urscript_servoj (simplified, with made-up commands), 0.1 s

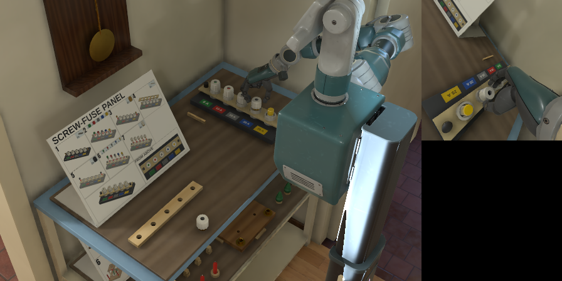R joints 46 84 -72 100 91 -29 -16, 474 -375 109, 0 0 -100, 89 45 0, 41, tips 15 19 124, 23 74 125, 6 75 125, -10 40 66, -21 39 60. Torso joints 759. Base. Camera -354 931 1309, 46 -58 -67, -79 -62 0
servoj([0.8008, 1.4587, -1.2617, 1.7468, 1.5834, -0.5053, -0.2875])
rq_move(147)
set_thumb([0.015, 0.019, 0.124])
set_index([0.023, 0.074, 0.125])
set_middle([0.006, 0.075, 0.125])
set_ring([-0.010, 0.040, 0.066])
set_little([-0.021, 0.039, 0.060])
set_torso([0.759])
set_base([0.000, 0.000, 0.0000])

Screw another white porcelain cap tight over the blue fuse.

servoj([0.8087, 1.4101, -1.2265, 1.6223, 1.9482, -0.6669, -0.8762])
rq_move(146)
set_ring([-0.010, 0.040, 0.065])
